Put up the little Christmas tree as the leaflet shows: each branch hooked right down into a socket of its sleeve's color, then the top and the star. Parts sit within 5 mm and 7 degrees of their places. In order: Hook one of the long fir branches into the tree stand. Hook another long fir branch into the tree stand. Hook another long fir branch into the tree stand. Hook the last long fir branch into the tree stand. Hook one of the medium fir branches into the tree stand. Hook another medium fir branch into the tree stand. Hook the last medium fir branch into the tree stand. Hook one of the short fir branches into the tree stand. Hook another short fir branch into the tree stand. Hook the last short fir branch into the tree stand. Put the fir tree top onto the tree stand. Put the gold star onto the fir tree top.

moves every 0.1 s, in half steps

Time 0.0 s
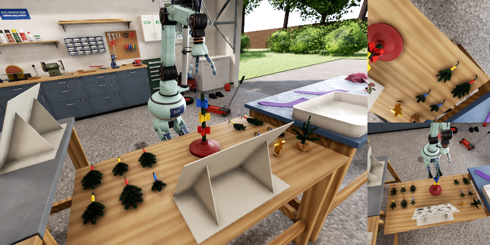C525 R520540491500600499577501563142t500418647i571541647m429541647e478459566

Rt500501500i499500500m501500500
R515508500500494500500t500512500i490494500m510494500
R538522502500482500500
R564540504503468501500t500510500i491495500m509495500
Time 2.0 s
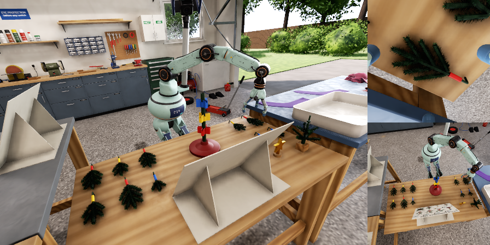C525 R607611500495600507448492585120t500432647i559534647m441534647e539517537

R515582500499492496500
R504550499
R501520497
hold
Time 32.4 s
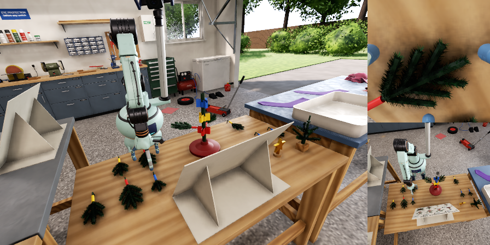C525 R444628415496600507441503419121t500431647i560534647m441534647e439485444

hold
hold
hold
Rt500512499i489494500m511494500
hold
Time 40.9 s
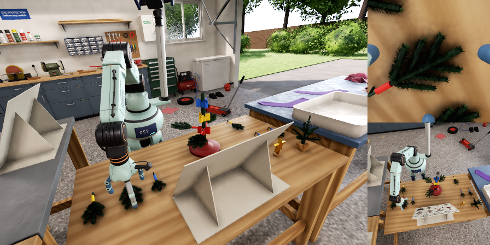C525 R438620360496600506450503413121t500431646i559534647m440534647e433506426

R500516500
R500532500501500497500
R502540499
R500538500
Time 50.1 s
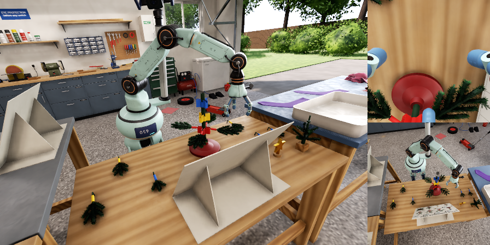C525 R564587453503600503490503401100t500440647i549528647m450529647e484492475

R551536594505532502500t500504500i497498500m504498500
R549546590504532505500t500503500i501500500m501500500
R549552588503532503500t500502500i495497500m504497500
R545558585503530503500t500500499i501501500m499501500
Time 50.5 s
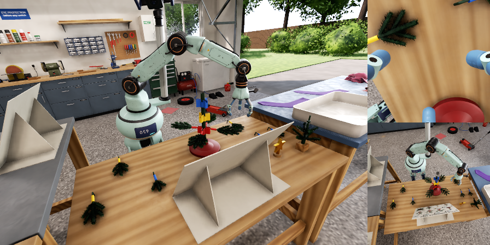C525 R574598473501600505466505406094t500444647i547527647m453527647e493500483

R543564580503528503500
R536578567503524503500m498501500
R527584550503518501500
R516574528502510499500
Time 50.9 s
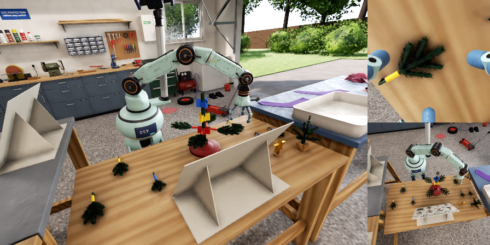C525 R581615487499600507451505413097t500443646i549528647m452528647e502513489

R506556510
R501530502
R500510500500500500500
hold
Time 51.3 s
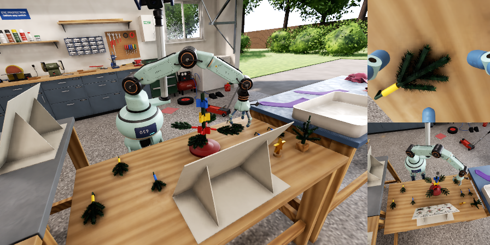C525 R582620488500600507450506413097t500443646i549528647m451528647e505518490

hold
R493508505497496503500
R487518512496494506500
R491528510498494505500
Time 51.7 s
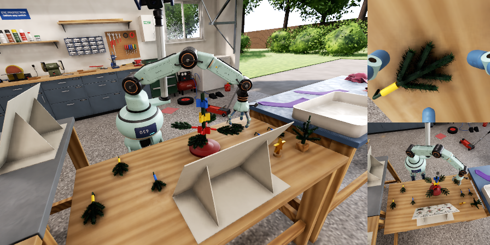C525 R580623489497600505453503412097t500443646i549528647m451528647e505519491

R497532503
R500530500
R500526500
R500516500
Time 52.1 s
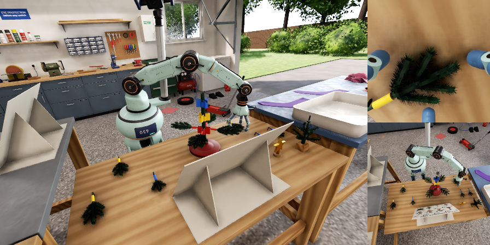C525 R580629489496600505453502412097t500443646i549528647m451528647e507523491

hold
hold
Rt500507501i495497500m505497500
Rt500513501i490494500m510494500
Ri490494500
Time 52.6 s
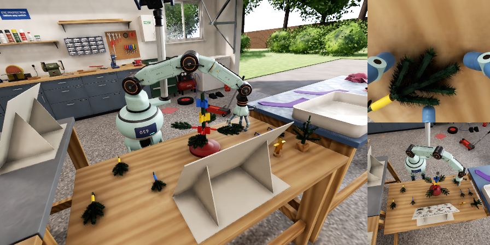C525 R580629489496600505453503412088t500449647i545526647m455526647e507524491

Rt500501500i497498500m503499500
Rt500503499i493496499m506496499
Rt500507498i489493498m511494498
hold
Ri490494499
Ri490495499
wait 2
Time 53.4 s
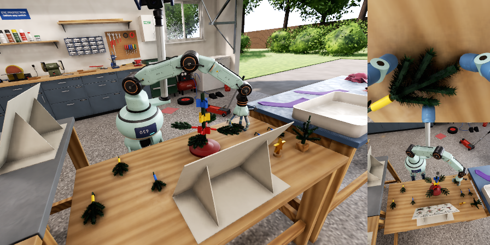C525 R580629489496600505453503412079t500452646i541524646m459523646e507524491

R500474500
R499444498
R496416489499494498500
R491402473499486498500
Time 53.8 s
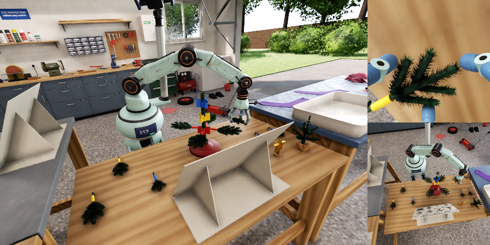C525 R579615487497600504456503410079t500452646i541524646m459523646e504516491

R486400450500476496500
R482408429501466493500
R477414417499460492500
R472420414499458492500
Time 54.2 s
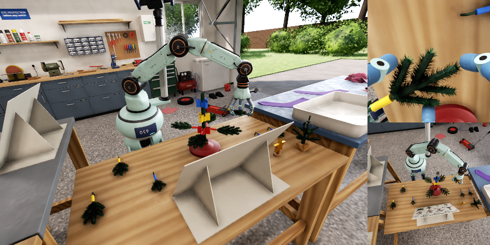C525 R575596471502600504482504402079t500452646i541524646m459523646e496503485

R467422412498456490500
R463424409496454491500
R460430411496454491500
R456434412496452491500
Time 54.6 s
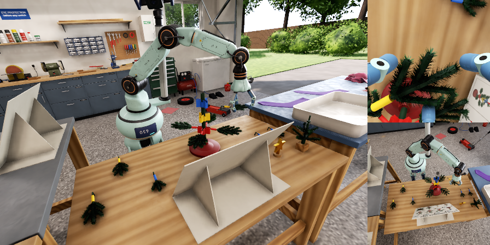C525 R567579452508600504517502401079t500452646i541524646m459524646e485492477

R449438415494454491500
R443448422493458492500
R445470449496472495500
R451492475497484497500
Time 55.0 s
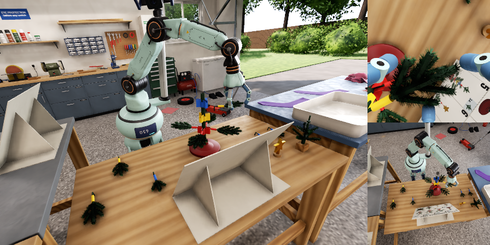C525 R557570438513599503541497409079t500452646i541524646m459524646e474483472

R470502490
hold
R500500500501500502500
Ri490494499m509494499
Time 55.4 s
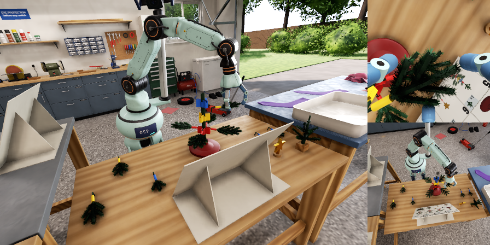C525 R553570437513599502544497410079t500452646i541524646m459523646e471481472

hold
R498500501
R492500501
R486502502
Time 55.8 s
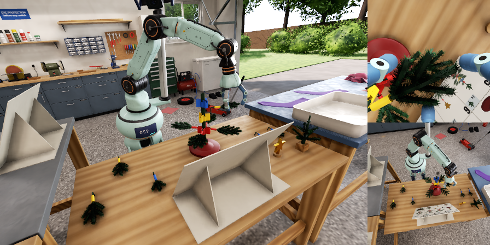C525 R552571437513599502544497410079t500452646i541523646m458523646e470481472

R481504501
R479506502501500502500
R483508500
R489510500
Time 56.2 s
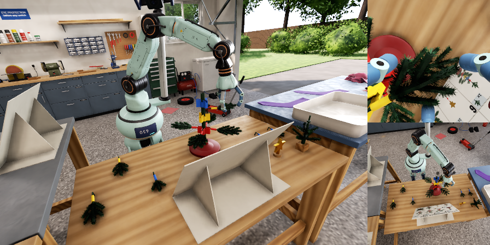C525 R548572437512599503544497410079t500452646i541523646m458523646e468479472

R496510500
R498512501
R501512502
R500512500
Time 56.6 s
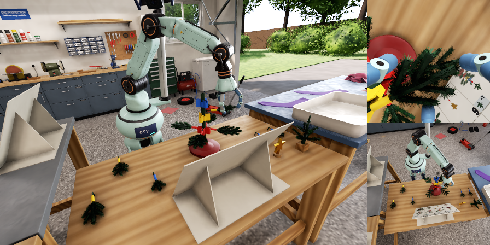C525 R548574437512599503544497410079t500452646i541523646m458523646e468479472

hold
R500502500
hold
hold
R500510500
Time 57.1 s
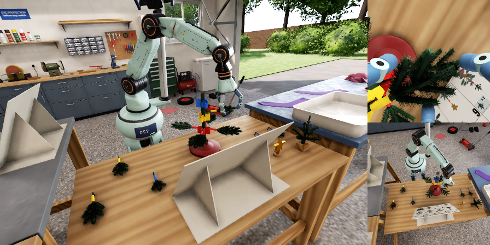C525 R548575437512599503544497410079t500452646i541523646m458523646e469480472

R500520500499498498500
R500526500501498502500
R502526499502500506500
R502516499502500506500
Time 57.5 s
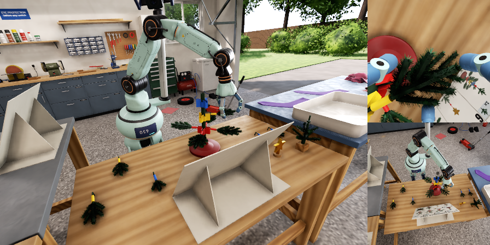C525 R548581437510599504544499410079t500452646i541523646m458523646e471482471

hold
hold
hold
R500502500t500505500i493495499m507496499
R500504500t500502500i498498500m502499500
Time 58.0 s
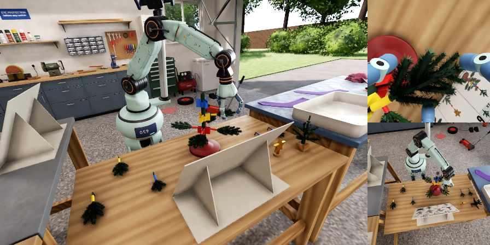C525 R548581437509599504544499410079t500452646i541523646m458523646e471483471

R500502500t500499500i501501500m499501500
R500494500t500497500i502502500m497502500
R500472500t500495500i504503500m495502500
R499450498t500491500i508505500m492505500
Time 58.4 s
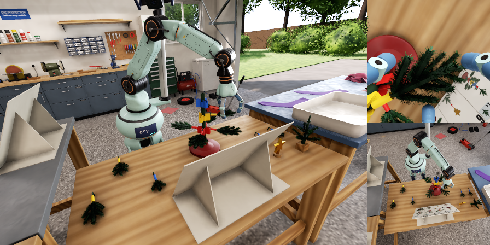C525 R548579437509600504544499410085t500449646i544525647m456525646e471482471

R493444488500504500500t500494500i506504500m494504500
R485452469501510502500m497503500
R472466436501520504500i501500500
R458480407504528505500
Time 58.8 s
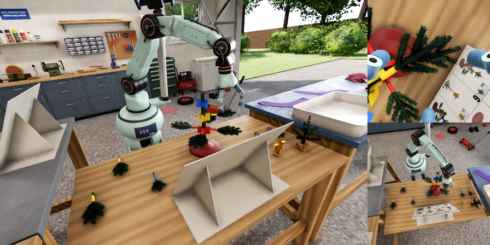C525 R545568430508600504537500407098t500443646i549528647m451528647e468480470

R443492396504532505500
R431502398502532506500
R420508409501530504500
R412514415501528504500
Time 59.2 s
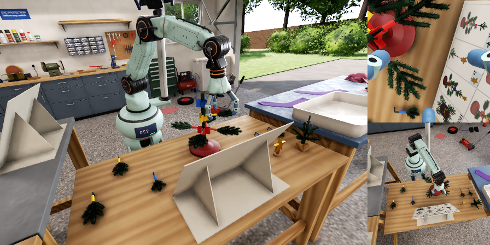C525 R530568407506600505514504401098t500443646i550528647m451528647e463483461

R405518424500524504500
R400524433500522504500
R395526439501520504500
R394528441501518504500
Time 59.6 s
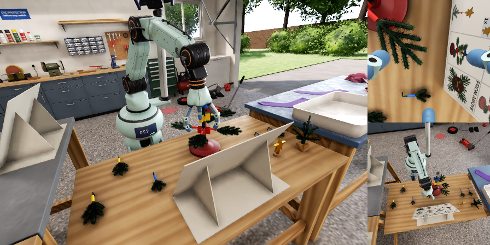C525 R508573392505600505497505400098t500443646i550528647m451528647e456483455

R393528444500518504500
R392530446500518504500
R393530448500518504500
R393532448500518504500
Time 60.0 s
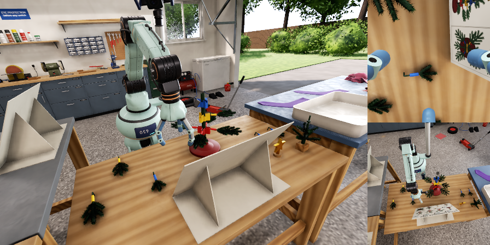C525 R485580379503600505483506402098t500443646i550528647m451528647e448484449

R391532449500518504500
R392532451501518504500
R393532453501516504500
R391534454500516504500
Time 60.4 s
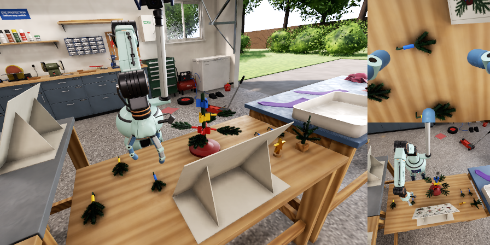C525 R461587368502600506470506405098t500443646i550528647m451528647e440488441

R390536452499516503500
R391538454499516503500
R393538455500516504500
R393540455500516504500
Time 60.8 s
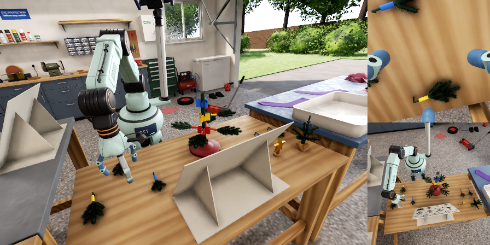C525 R437595357500600506458506409098t500443646i550528647m451528647e430496432

R393544455500514504500
R397552458499514503500
R410568463499514503500
R425580470499510503500
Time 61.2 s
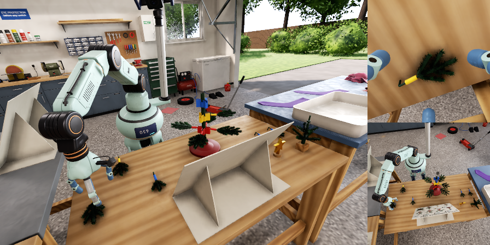C525 R414607348499600507448506415098t500443646i550528647m451528647e420509423

R453576480499506503500
R479560491
R495534498
R500510500498500501500
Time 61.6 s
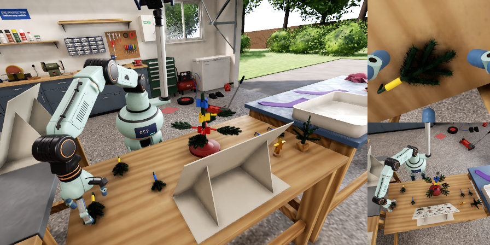C525 R408619345499600507446505416098t500443646i550528647m451528647e416520419

R502500499
hold
hold
hold
R500518500
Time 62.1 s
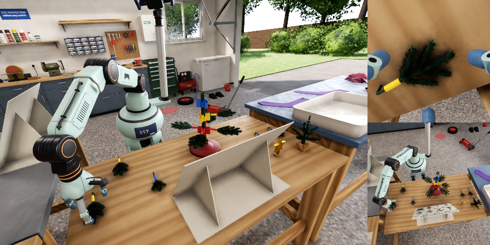C525 R408620345498600506446505416098t500443646i550528647m451528647e416519419

R498536501
R498544501
R499538498
R499524498
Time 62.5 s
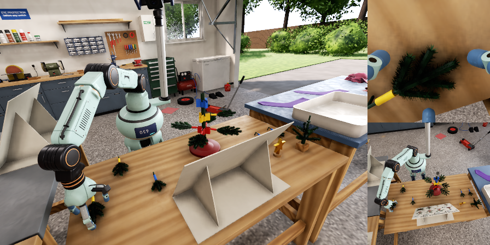C525 R407627345498600507446505416098t500443646i550528647m451528647e416525418

R500508500
hold
hold
Rt500506500i495498500m505497500
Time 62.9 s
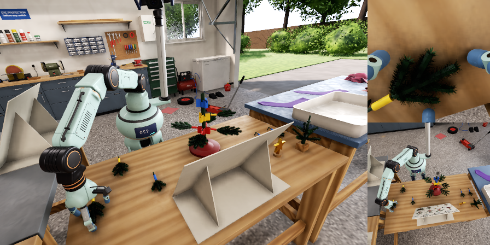C525 R408629345498600506446505416098t500443646i550528647m451528647e416525417

Rt500512500i490495500m511494500
Ri490495500
Rt500499500i498499500m502499500
Rt500502500i494497500m505497500
Rt500506500i490494499m510494499
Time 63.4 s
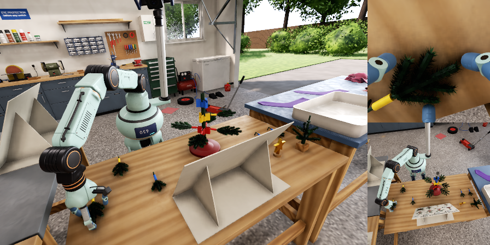C525 R407629345498600506446505416083t500451646i543525647m458525647e416525417

Rt500509499i488493498m512493498
hold
hold
R500474500
R503446503500502500500
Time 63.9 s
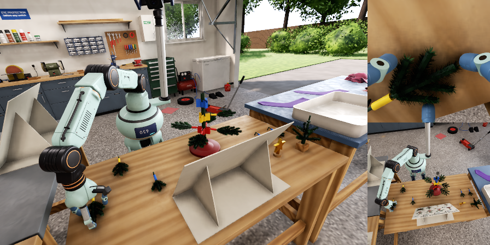C525 R408627345498600506446505416079t500452646i542523647m459523646e416524418

R520436511498508501500
R539438523496514501500
R565438538497524503500
R586436552497532503500
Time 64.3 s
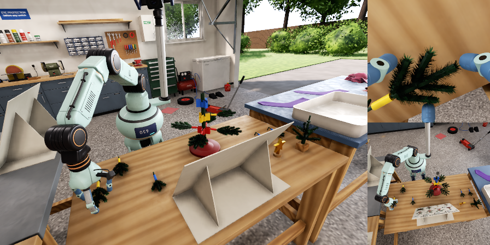C525 R416613350498600504437502423079t500452646i542523647m459523646e421508424

R594436557495534504500
R597434558494536502500
R597434558494538502500
R594434557494538502500
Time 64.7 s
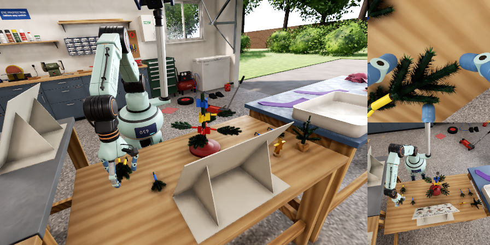C525 R437599363496600499418496443079t500452646i542523647m459523646e432490437

R592436558494536502500
R592436558494536502500
R594436557496536500500
R595434559496536500500
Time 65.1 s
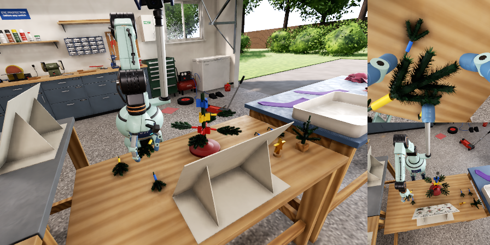C525 R457584376494600495406493468079t500452646i542523647m459523646e439478451

R591438560494534500500
R594440561493534499500
R593446566495534498500
R592454568496530500500
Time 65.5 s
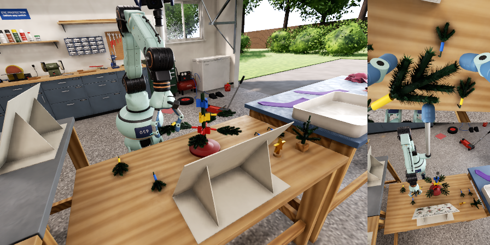C525 R478571390493599491400492494079t500452646i542523647m459523646e443471464

R590474578496524500500
R583494583497518499500
R563510571499510498500
R543516554i489496498m511496498
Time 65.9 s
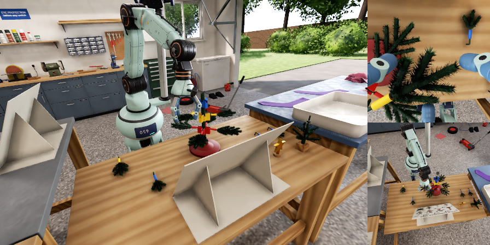C525 R495569407492599488401493508079t500452646i542523647m459523646e446469471

R522510528
hold
hold
hold
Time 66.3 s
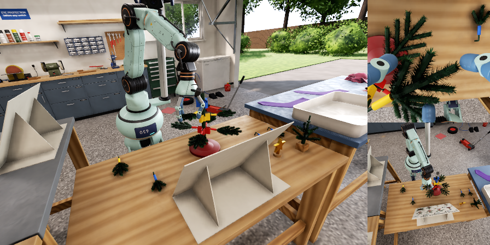C525 R498570410492599489401493508079t500452646i541524646m459524646e447468472

R504502505
R509502511
R511504517
R511506517
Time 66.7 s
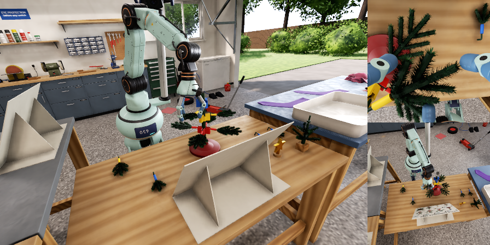C525 R499570412492599489401493508079t500452646i541524646m459524646e447468473

R510508513
R506510509
R504512505
R501512502
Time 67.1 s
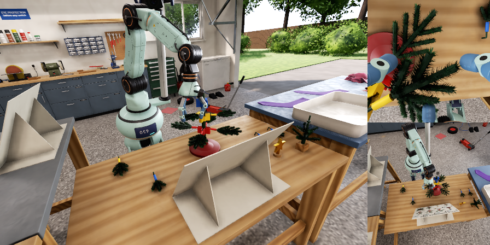C525 R501573415492599489401493508079t500452646i541524646m459524646e448469473

R500512500
R499510498
R500506500
R500502500
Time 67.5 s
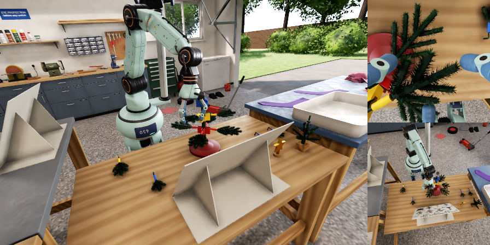C525 R501575415493599489401493508079t500452646i541524646m459524646e449469472

hold
hold
R500510500
R500520500
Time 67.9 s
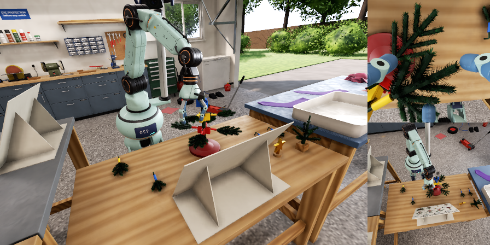C525 R501576415493599489401493508079t500452646i541524646m459524646e449469472

R499526498504500499500
R499526498507500495500
R499516498
hold
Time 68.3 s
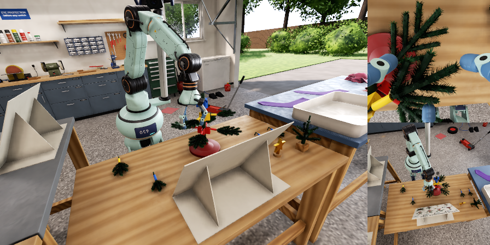C525 R501581414495600492400495508079t500452646i541524646m459524646e451471470

hold
hold
R500502500t500503500i495497500m506497500
Rt500501500i500500501m501500500
Rt500498500i502501500m498501500
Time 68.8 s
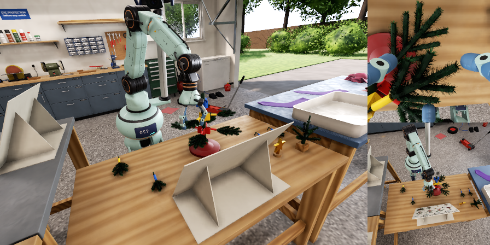C525 R501581415495600492400495508081t500452646i543525647m458524646e451471470

R498496501t500496500i503502500m496502500
R498474501t500491500i507504499m492504500
R497452499m493504500
R488446498499504498500t500495500i504503500
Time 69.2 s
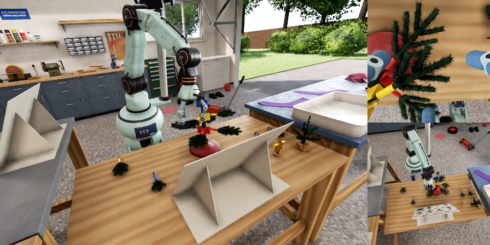C525 R500574415495600492400496508096t500443646i548528646m452528646e449469471

R472452494501512497500t500499500m498501500
R438466486504522499500
R406482482504532499500
R389500480503538497500
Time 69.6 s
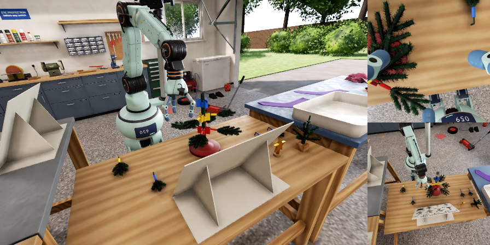C525 R488568412496600494403497523098t500443646i549529646m451528646e441465475

R385512482503540497500
R387526483504540499500
R390538484504540500500
R393546485504538500500
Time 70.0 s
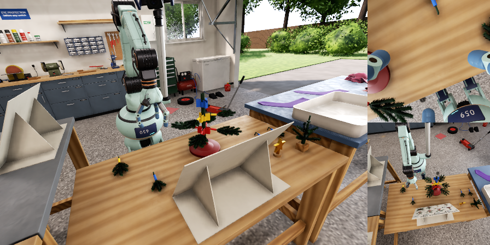C525 R463573408497600498414499551098t500443646i549529647m450528646e434463476

R394552489504536500500
R397556490503536501500
R397558490503536501500
R399562489504536500500
